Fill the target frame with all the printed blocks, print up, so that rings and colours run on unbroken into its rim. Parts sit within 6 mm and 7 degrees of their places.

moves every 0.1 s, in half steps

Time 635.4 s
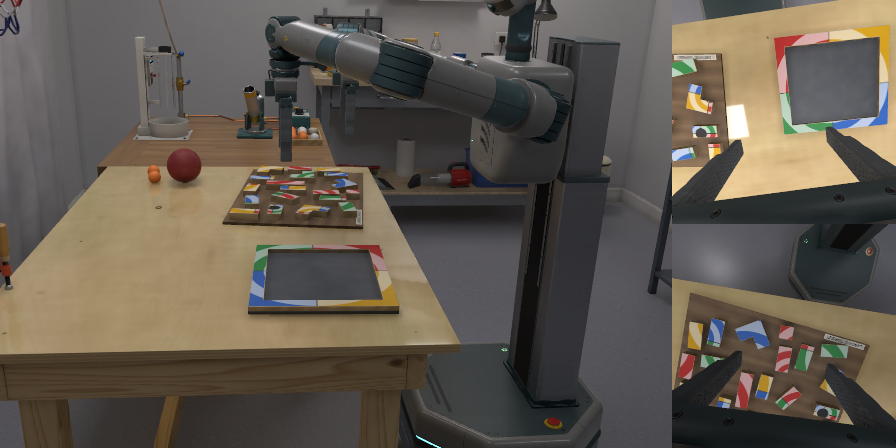C519 R516599749500600500510500400128e539545830 L479591637500600500510500401128e538534577

R502498498 L502498498
B499502504
B497506515
B495512529
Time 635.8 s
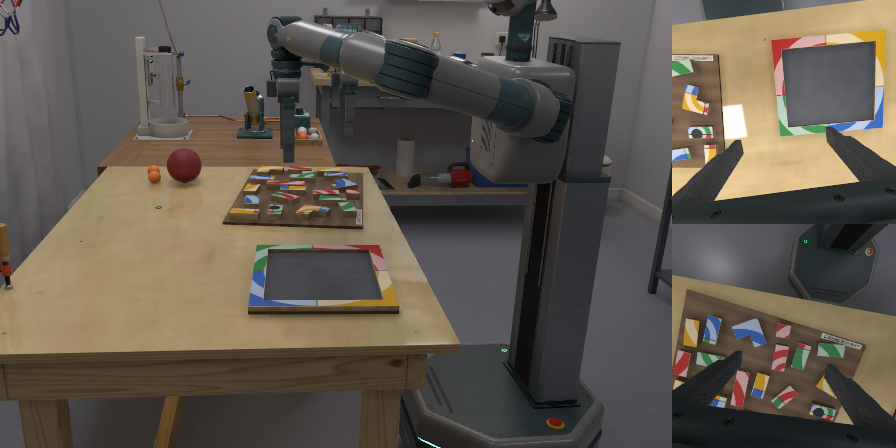C519 R516599745500600499513499401128e537545827 L481591632500600499513499401128e541534575

B492517544
B490522556
B488526566
L504498500 B486528572
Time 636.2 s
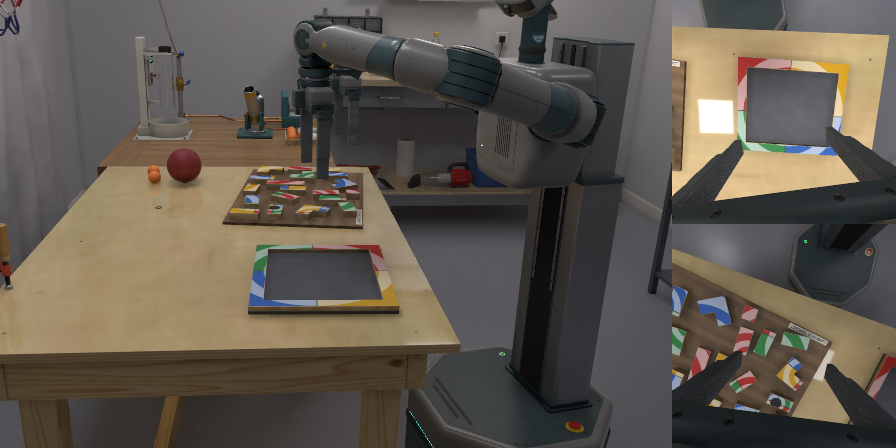C519 R515599719500600500527500404128e523545802 L496591603500600500527500404128e566534553

B485529575
R504498502 B485529575
B486528571
B488525565
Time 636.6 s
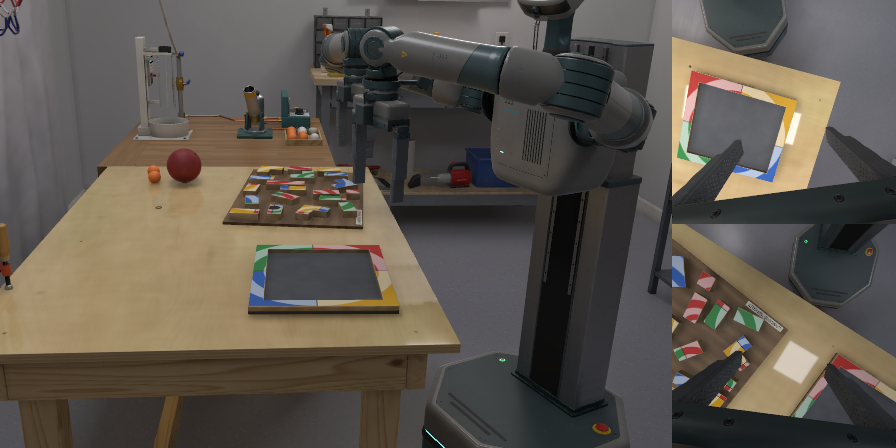C519 R522599678500600500549500413128e511545765 L531591560500600500549500413128e605534531

B490521555
B492516543
B495511528
B498505513
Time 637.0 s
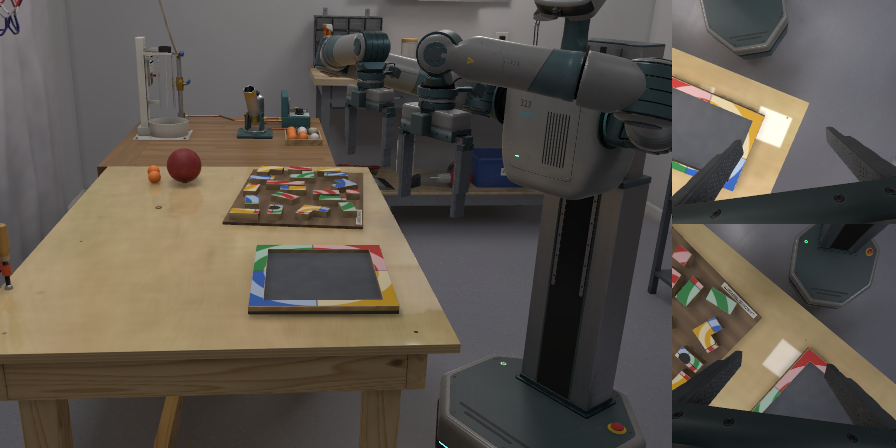C519 R528599659500600500558500419128e507545742 L551591544500600501558501419128e631534521

hold
hold
hold
hold
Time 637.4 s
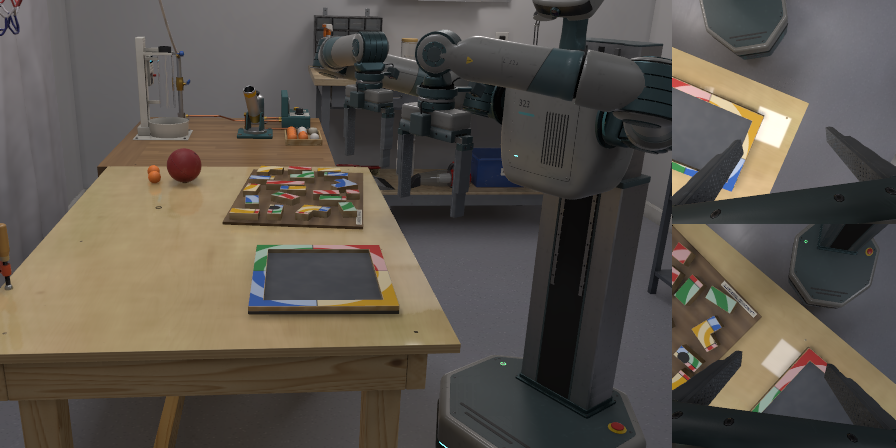C519 R527599660501600500558500419128e507545741 L550591544500600500558500419128e632534521

hold
R502500504 L507498495
R498506514500504500500 L513498489
R492518535500510500500 L534498470
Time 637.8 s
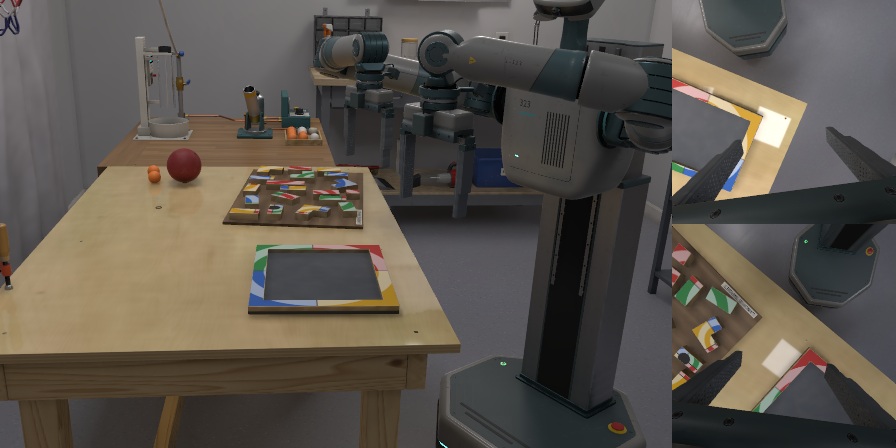C519 R527600661500600500557500418128e507546742 L551591543500600500558500419128e632534521

R487530557500516500460 L556498448
R480544586500522500460 L584498419
R473556610500528500460 L605498398e610516457
R469564627500532500460 L621498383e622518458
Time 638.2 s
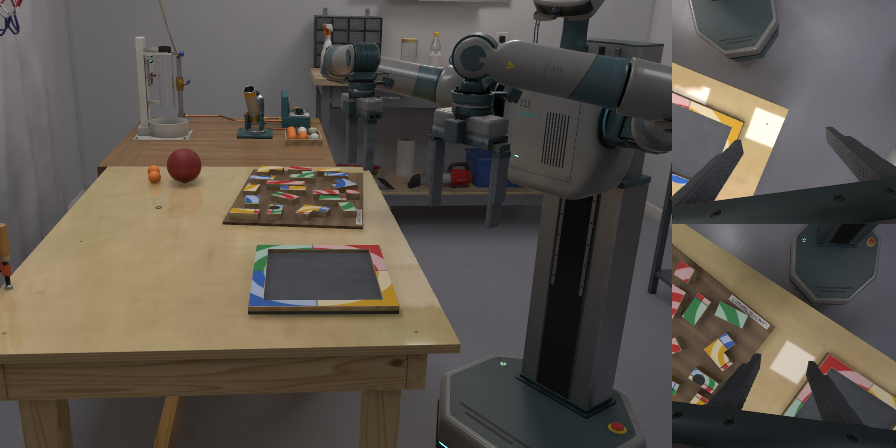C519 R523608676501600500546499411055e512552756 L565591529500600500558500419128e645537515

R468568633500534500500 L625498380e625518464
R466570637502536500500 L621500383e614520473
R466570637502536500500 L612500390
R466570635502536502500 L596498405
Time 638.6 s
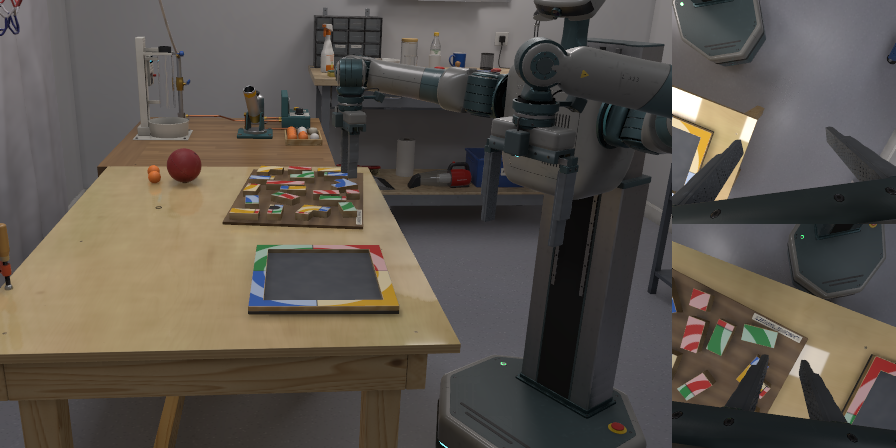C519 R517620698501600499526499403048e526560780 L585591509500600500558501419128e667540510

R466568633502536502500 L582498421
R467566629502534502500 L561498443
R470560619502530500500 L543500459
R474552604502526500500 L527500475
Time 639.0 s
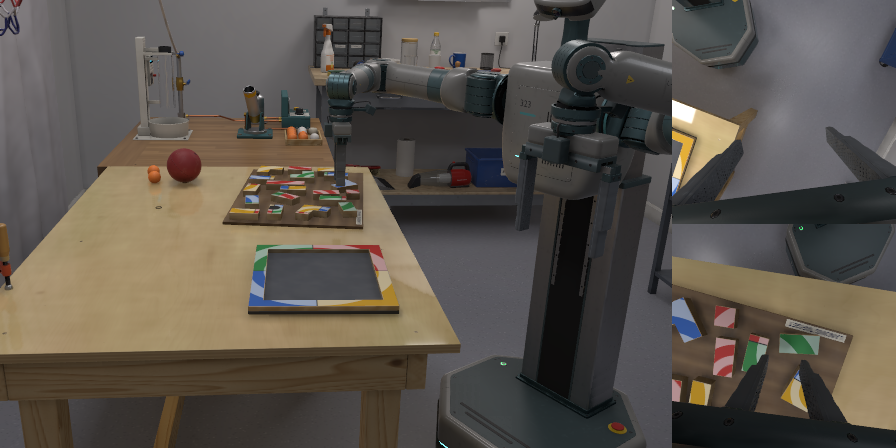C519 R511631720501600500507500400048e543564796 L595591500500600500558500419128e677543508

R478544586502522500500
R484532565500516502500 L507498495
R491522545500512502500
R495512528
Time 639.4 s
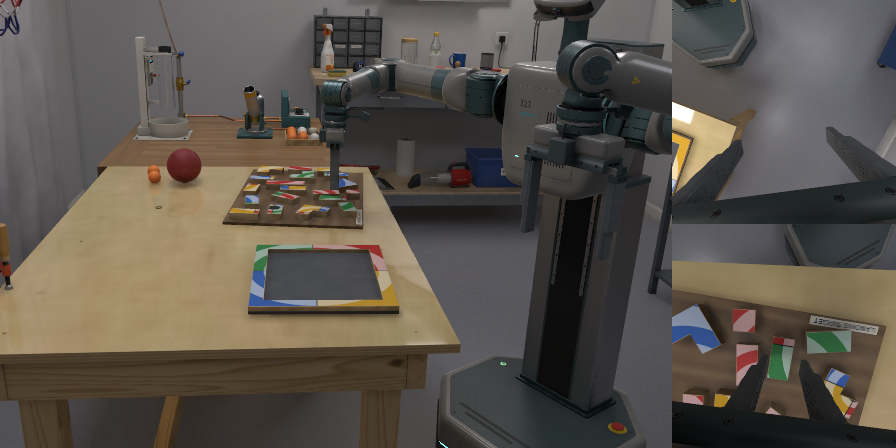C519 R508637730501600500498500400048e552564803 L596591498500600500558500419128e678543508

R496506514
R499502506
hold
hold
hold
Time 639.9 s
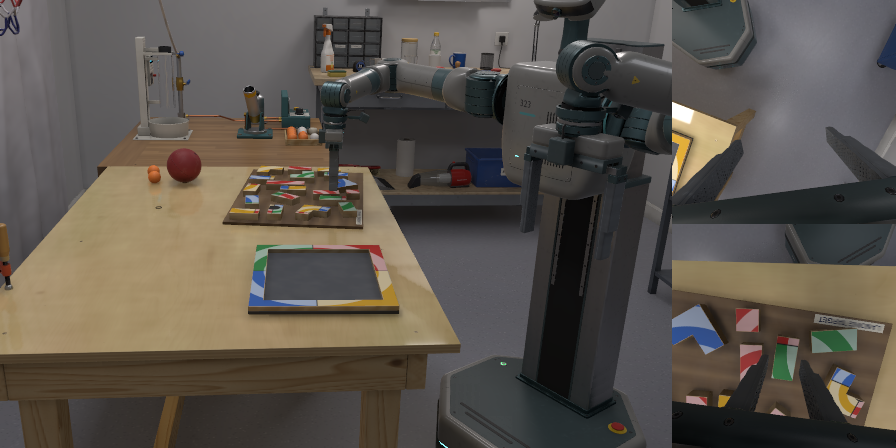C519 R508638732500600500496500400048e553564803 L596591498500600500558500419128e678543508

hold
hold
R502496498 L506498501
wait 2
R504496500500502500500
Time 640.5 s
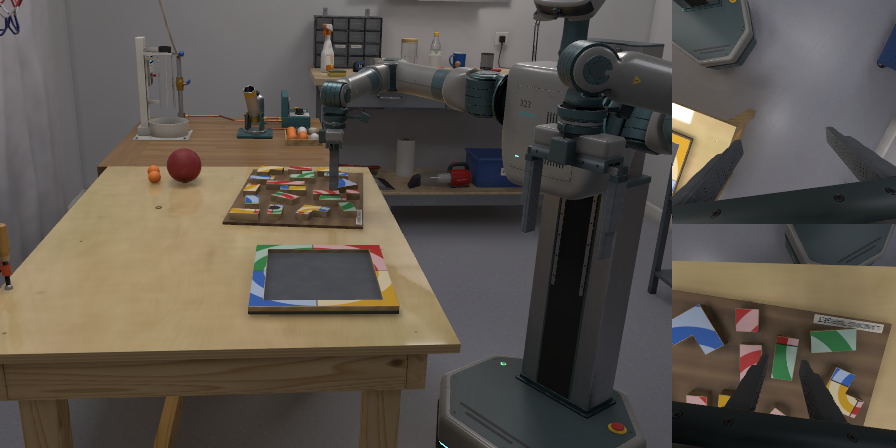C519 R508637732500600500497500400048e553564803 L596591498500600500558500419128e679543508

hold
hold
hold
R500510500
R498524500
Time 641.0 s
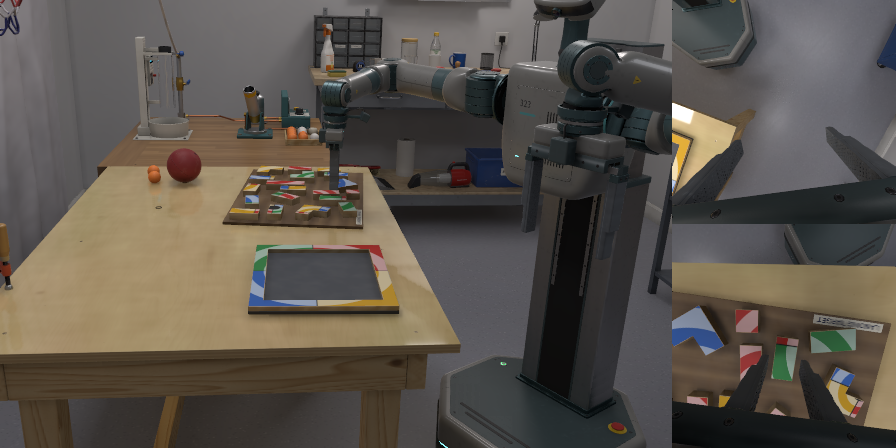C519 R508638732500600500496500400048e553564803 L596591498500600500558500419128e679543508

R498538500e491508495 Le494500499
R498546500
R498540500
R500532500
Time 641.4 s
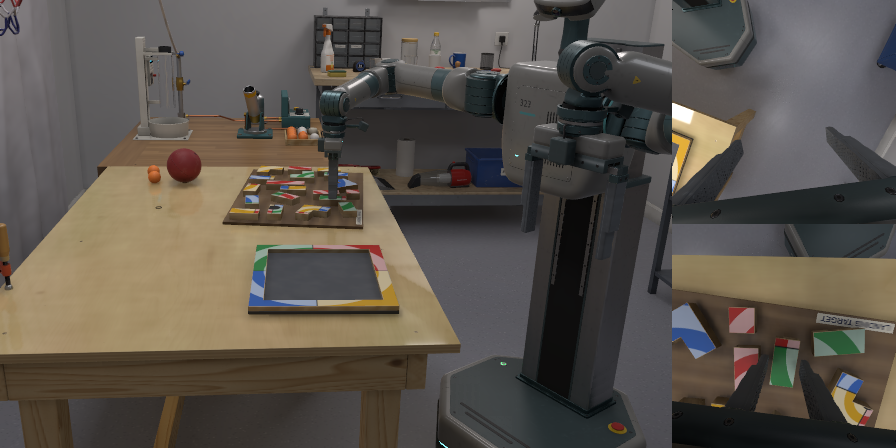C519 R508644731501600500496500400048e552565803 L596591498500600500558500419128e679543508

hold
R502506500500500500478
hold
hold
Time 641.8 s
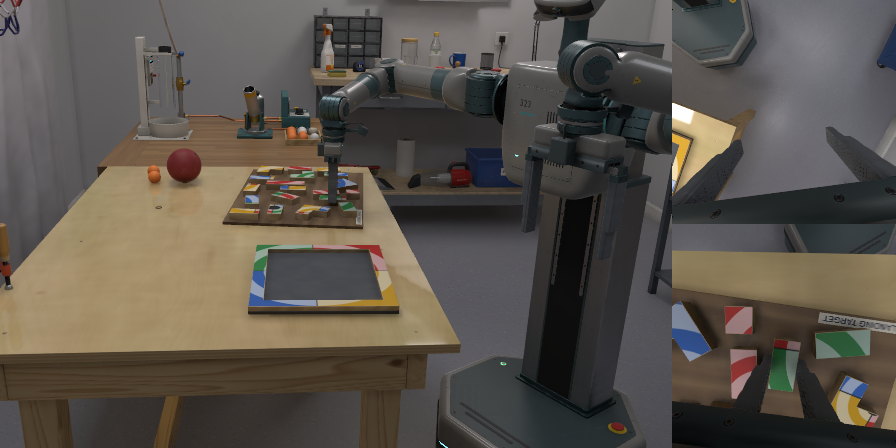C519 R507647731501600500496500400038e552565802 L596591498500600500558500419128e679543508

hold
R502496500
R502486500
R502470500
R502442500
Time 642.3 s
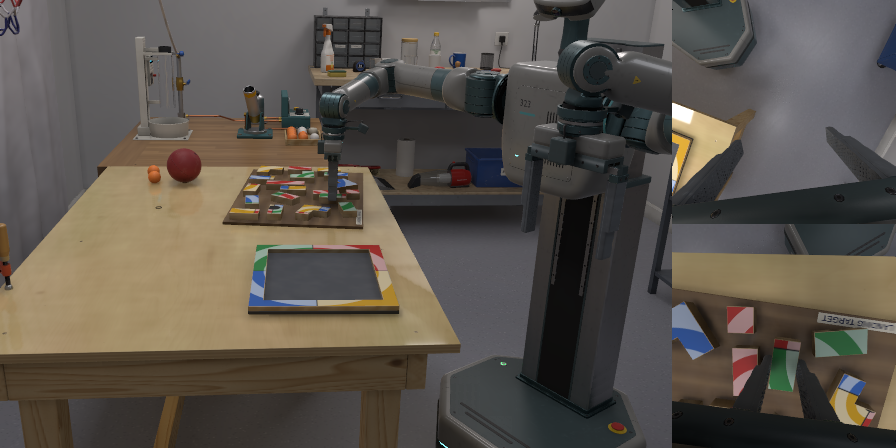C519 R507644731501600500496500400038e552565803 L596591498500600500558500419128e679543508

R501424494
R499432478
R495456455500498500500
R487480420
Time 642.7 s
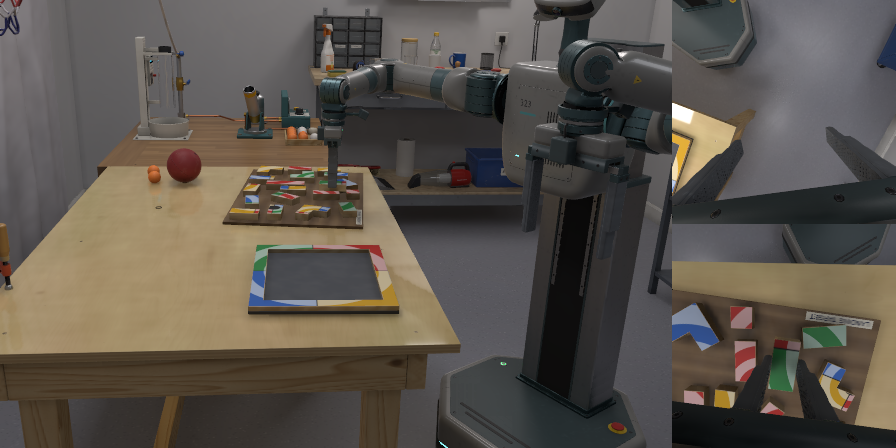C519 R507634727501600500496500400038e550565801 L596591498500600500558500419128e679543508

R481492389500496500500
R476496362500496500500
R476498348500496502500
R474498342500496502500e382490373 Le498502500
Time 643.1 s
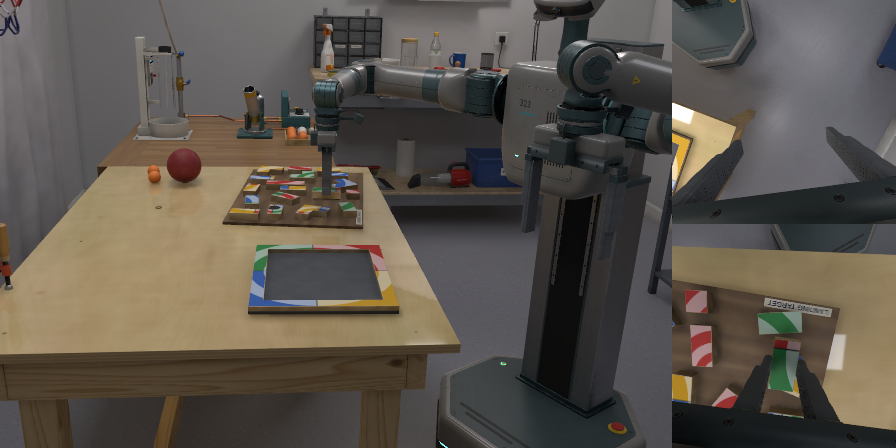C519 R502634704501600501498501400038e532564787 L596591498500600500558500419128e679543508

R475498340498496502500
R475496340498496502500
R475498340498496500500
R475498340498496500500
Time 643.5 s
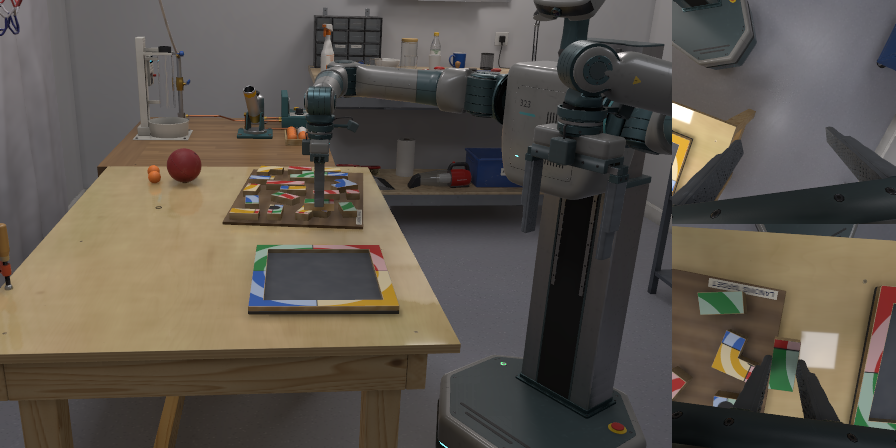C519 R498634677501600500500500400038e515563763 L596591498500600500558500419128e679543508

R474498342498496502500e434494347
R474498344498496502500
R476498346500496502500
R477498356500496502500
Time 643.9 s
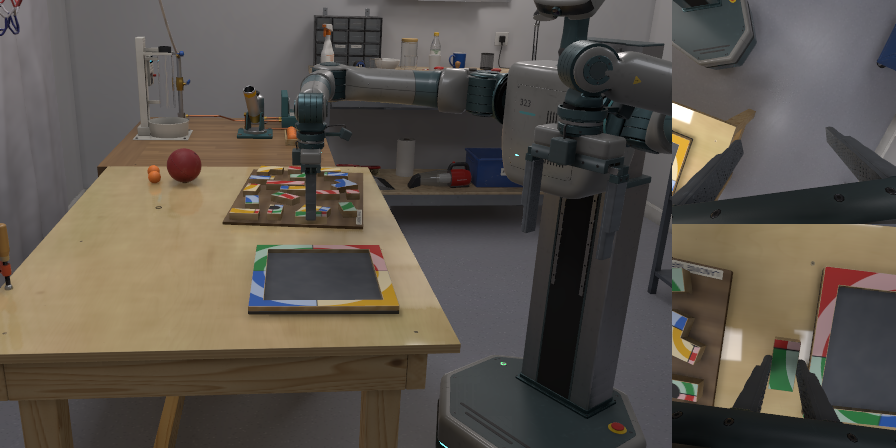C519 R493634650501600501503501400038e504562737 L596591498500600500558500419128e679543508

R479500369498496502500
R482508393498496502500
R486516414
R489528440
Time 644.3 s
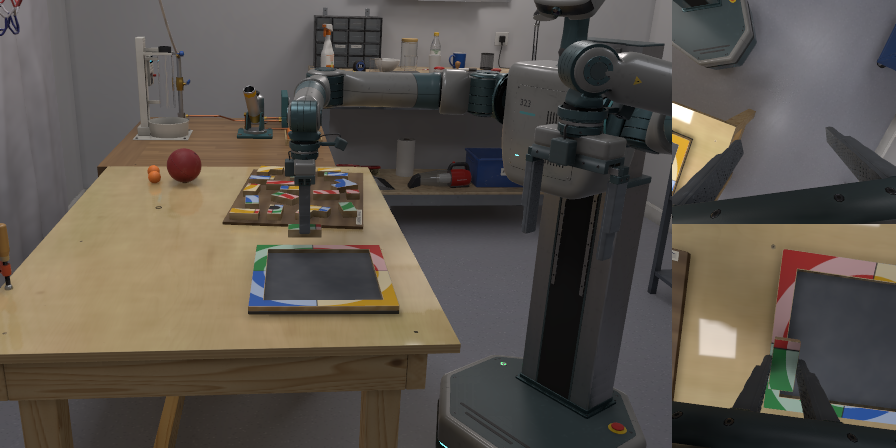C519 R491635633501600501505501400038e501563717 L596591498500600500558500419128e679543508

R491536461498498502500
R494534479
R499524492
hold
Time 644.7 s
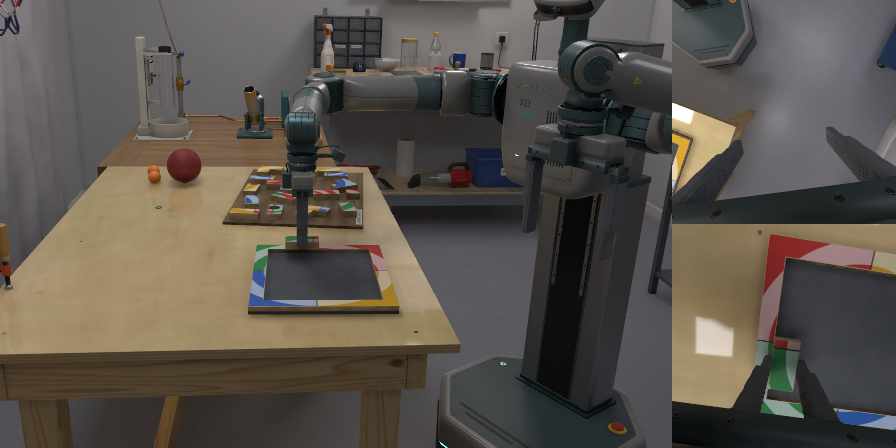C519 R490641627501600500505500400038e501566711 L596591498500600500558500419128e679543508

hold
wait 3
R500500502
R500500504
hold
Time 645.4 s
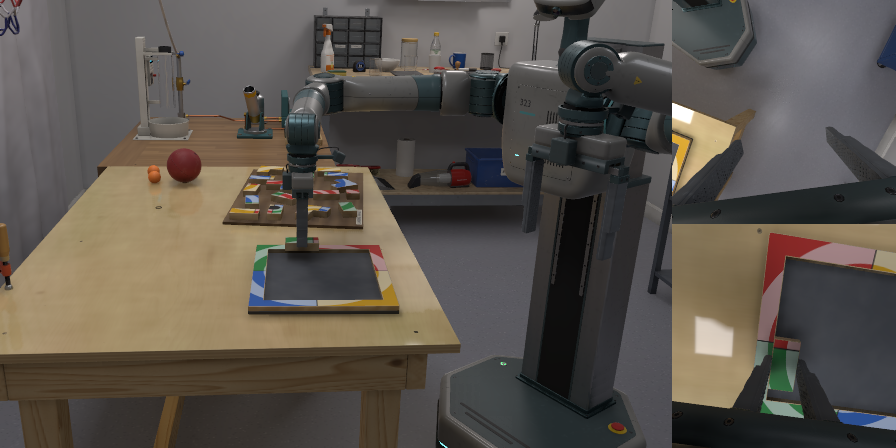C519 R489642627500600500506500400038e501566712 L597591498500600500558500419128e679543508

hold
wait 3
R502500500
R504504500
R504510500
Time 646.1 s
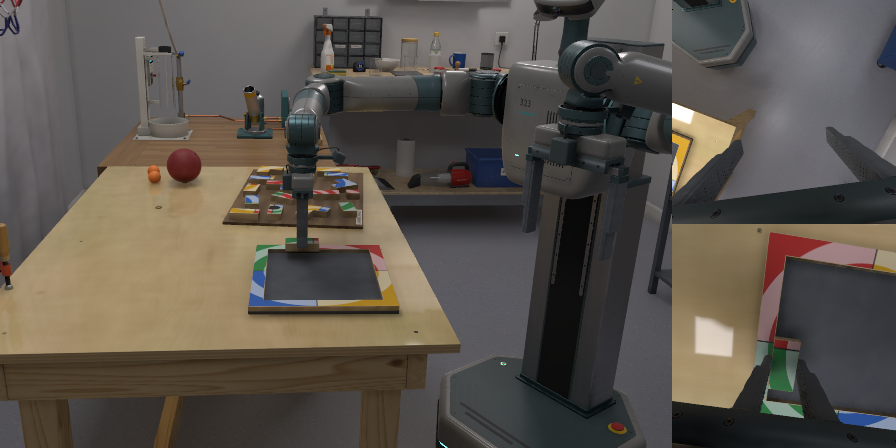C519 R490642627500600500506500400038e501567712 L596591498500600500558500419128e679543508

R502512502
R502512502
R500512502
R502512502
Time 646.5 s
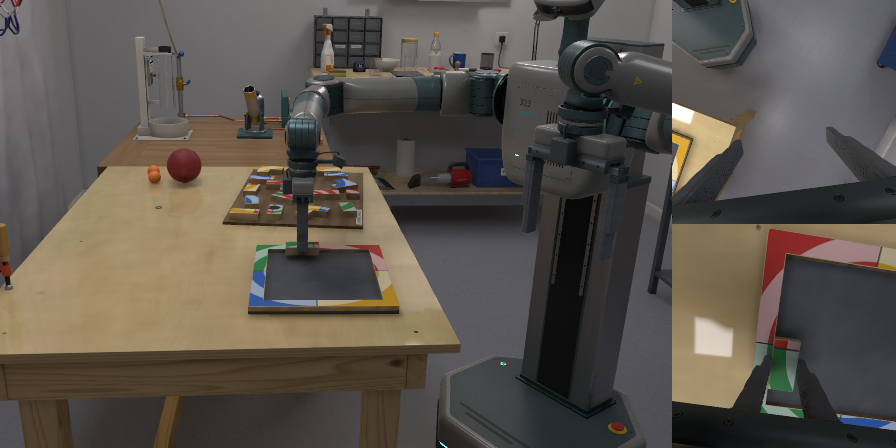C519 R490645627501600500506500400038e501568711 L596591498500600500558500419128e679543508

R500512502
R502512502
hold
hold
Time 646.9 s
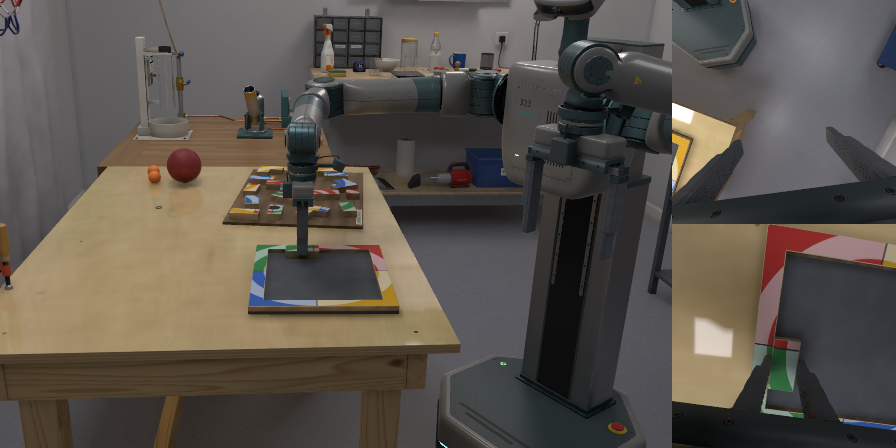C519 R490647627501600500506500400038e501569711 L596591498500600500558500419128e679543508

hold
R500500502500500500510
R500500502500500500506e499492492
Re499494492 Le494496501
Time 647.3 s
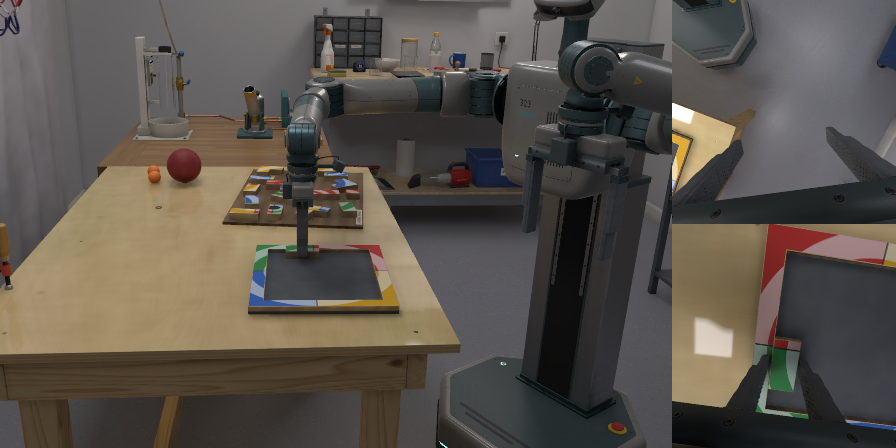C519 R490647627501600500506500400046e501569711 L597591498500600500558500419128e679543508

hold
R502494502
R502486502
R502470502
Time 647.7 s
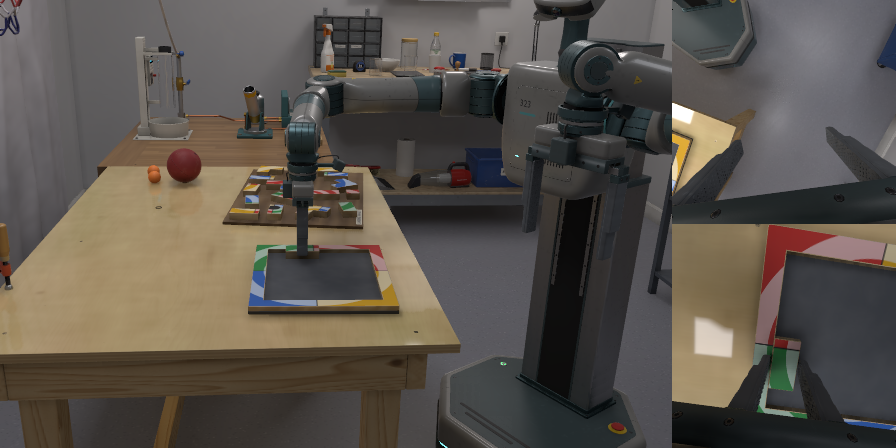C519 R490646627501600500506500400044e501568711 L596591498500600500558500419128e679542508

R504440504
R507420513500500500540
R512424538500500500540
R521448565500498500540
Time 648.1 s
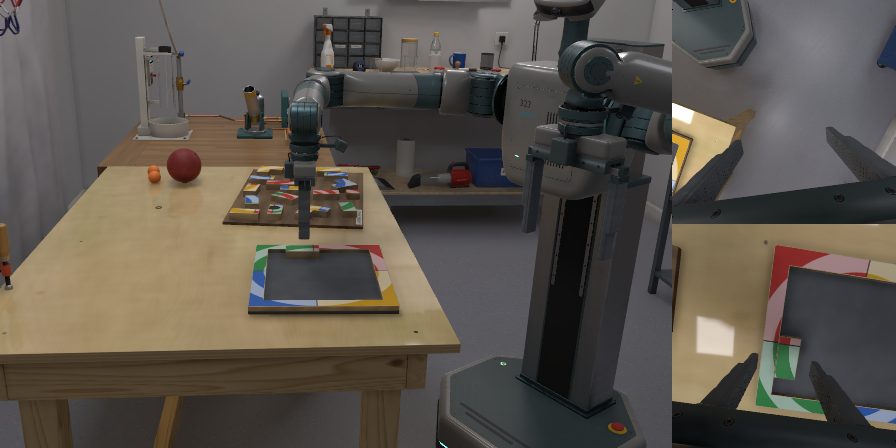C519 R491634630500600500506500400089e501563714 L597591498500600500558500419128e679542508

R532476601500496500513
R543490628500494500500
R551496649
R554498659500494498500
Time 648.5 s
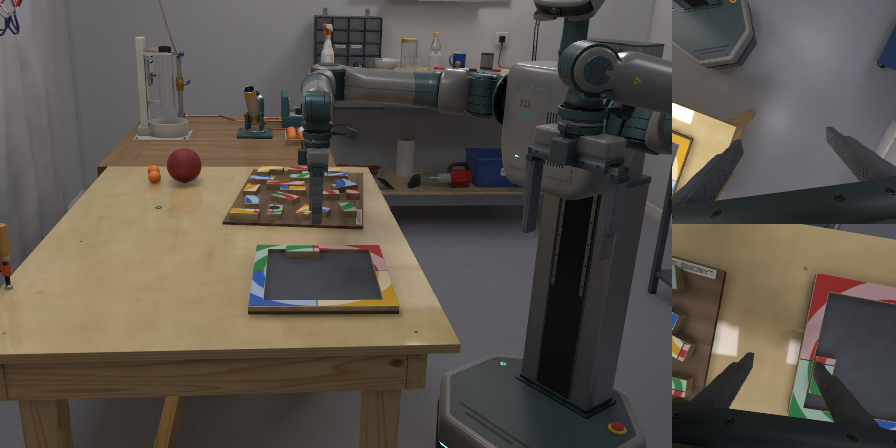C519 R498632651499600499509499400093e503562734 L596591498500600500558500419128e679542508

R555500664502494498500e548500653
R555500664502494498500e559500650
R557500662502494498500e571502649
R556498660502494498500e583508651
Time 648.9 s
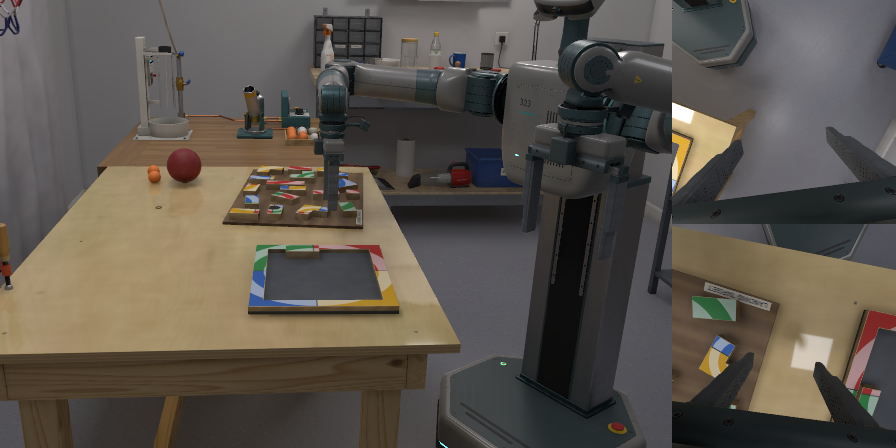C519 R507633679499600499512499401093e513562761 L596591498500600500558500419128e679542508

R554500653502494498500e590510640
R550500643502494498500e594508626
R544502622502494498500
R536508601500494498500
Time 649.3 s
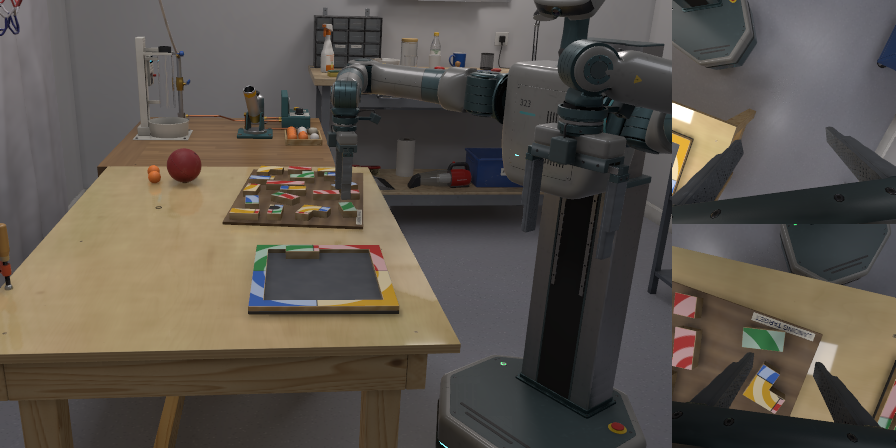C519 R515633702500600500516500401093e529563784 L596591498500600500558500419128e679542508

R527516576
R520524555
R512524534502498498500
R508518519
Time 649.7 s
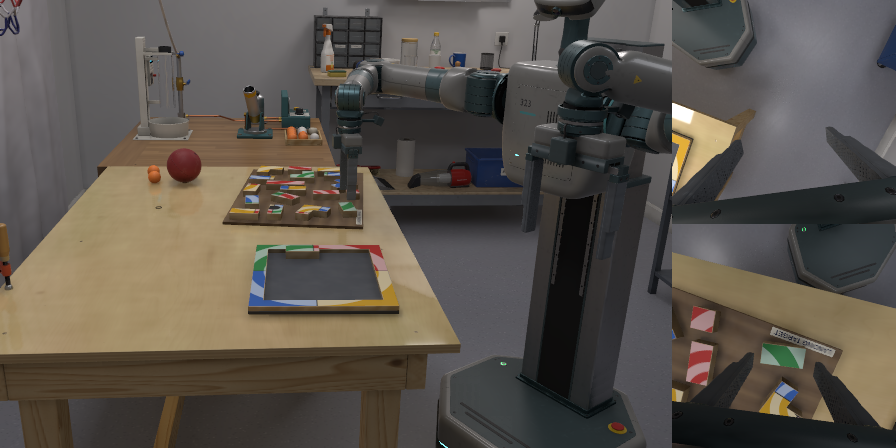C519 R518637711501600500517500402093e539564793 L596591498500600500558500419128e679542508

hold
R502502502
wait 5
R502498498
hold
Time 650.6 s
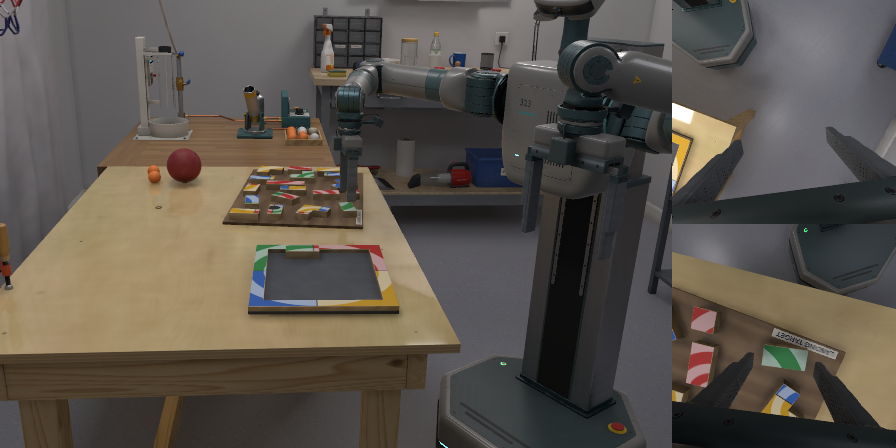C519 R518638711501600500518500402093e539565793 L596591498500600500558500419128e679542508

hold
hold
R502510502
R502522502
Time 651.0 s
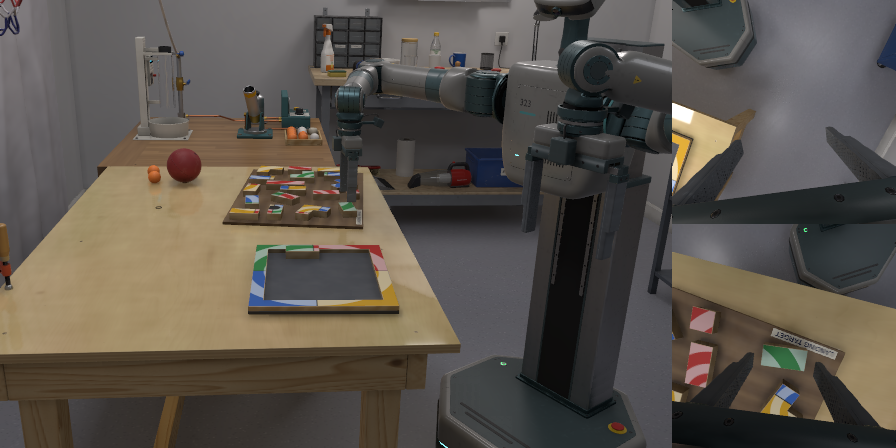C519 R518638711501600500518500402093e539565793 L596591498500600500558500419128e679542508

R502538500
R502546500
R500542500
R502532502
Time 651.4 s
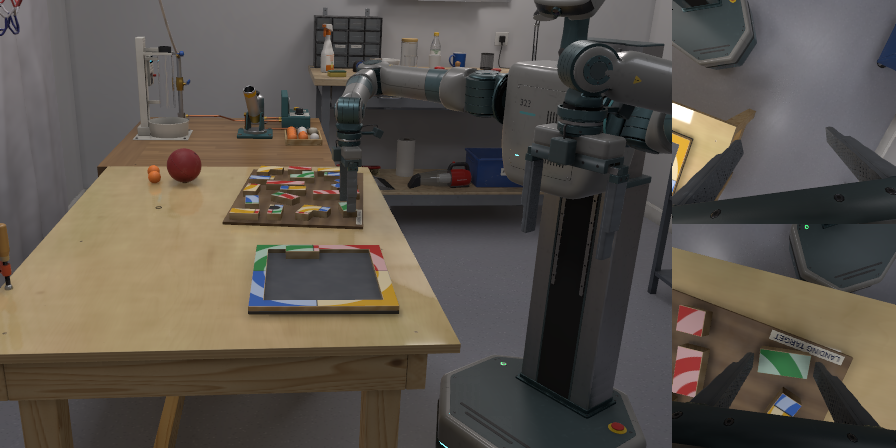C519 R518646711501600500518500402093e538565792 L596591498500600500558500419128e679542508

hold
R502506500500500502473
hold
hold
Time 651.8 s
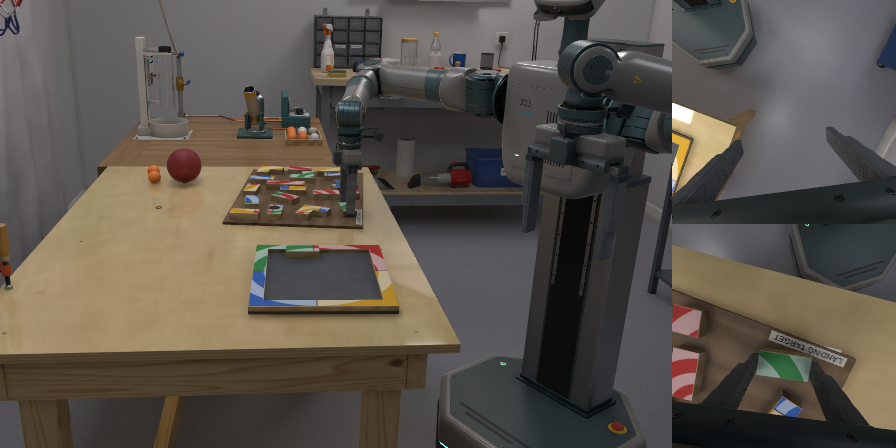C519 R518647711500600500518500402078e538566792 L596591498500600500558500419128e679542508

hold
R502496500
R502486502
R502470502
R500442500500502500500
R498424496500506500500
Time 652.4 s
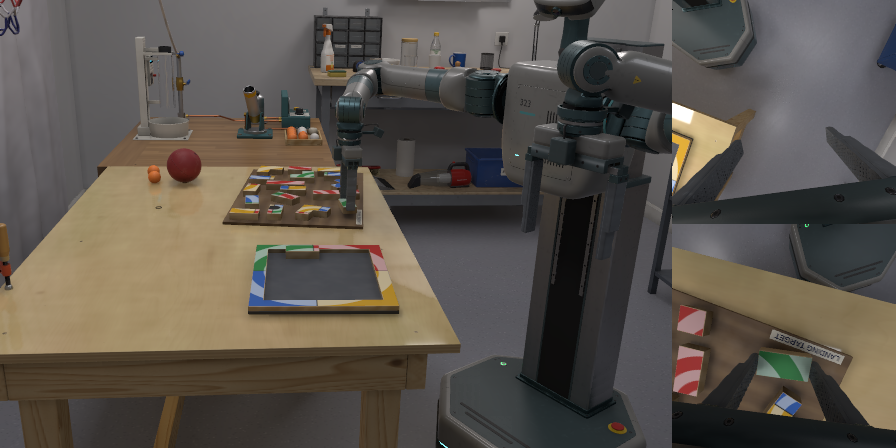C519 R518645711500600500518500402078e539565793 L596591498500600500558500419128e679542508

R494432483500518500500
R486456466500536500500
R473480440500562498500
R462492417500586498500e421494420 Le496502500
